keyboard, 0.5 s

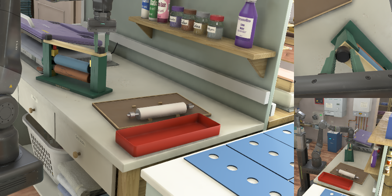R -160 370 1520, 0 100 0, -97 0 -24, 30. Camera 570, 3 35 94, 100 -7 0

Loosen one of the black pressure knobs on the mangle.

> q57 x29
